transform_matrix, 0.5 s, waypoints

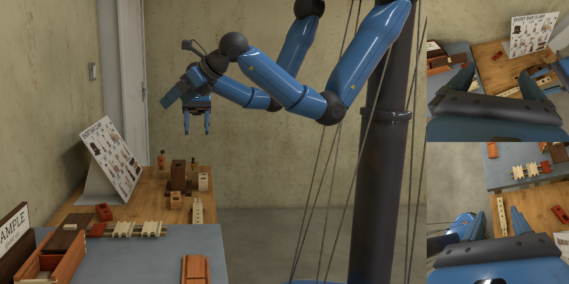R 562 -77 297, 18 59 -79, 96 -29 0, 54. L 660 52 411, 54 -55 -64, -71 -71 0, 94. Base. Camera 911 1090 540, -32 -92 -23, -94 33 0
right matrix: 0.226 0.957 0.181 0.562 0.753 -0.289 0.591 -0.077 0.618 0.003 -0.786 0.297; gripper: 0.054
left matrix: 0.452 -0.709 0.542 0.660 -0.453 -0.706 -0.545 0.052 0.769 0.001 -0.640 0.411; gripper: 0.094
base: 0.000 0.000 0.000

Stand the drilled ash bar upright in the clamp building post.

right matrix: 0.226 0.957 0.180 0.562 0.753 -0.289 0.591 -0.077 0.618 0.003 -0.786 0.164
left matrix: 0.452 -0.709 0.542 0.660 -0.453 -0.706 -0.545 0.053 0.769 0.001 -0.640 0.277
